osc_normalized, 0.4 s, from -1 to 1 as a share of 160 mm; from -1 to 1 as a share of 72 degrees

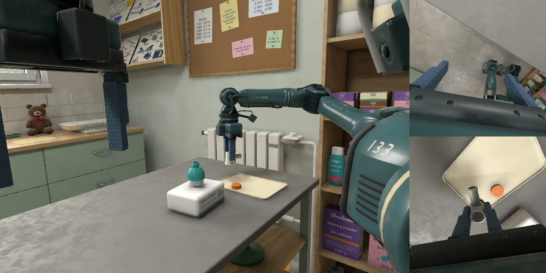R 504 -334 104, 1 1 -100, -70 72 0, 26. L 408 363 285, 0 0 -100, 0 -100 0, 110. Base. Camera 197 522 334, 42 -89 -17, -91 -42 -4

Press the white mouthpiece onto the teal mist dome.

[0.082, 0.535, 0.284, 0.005, 0.001, -0.299, 0.99, 0.000, 0.000, 0.000, 0.000, 0.000, 0.000, -1.00, 0.000, 0.000, 0.000]
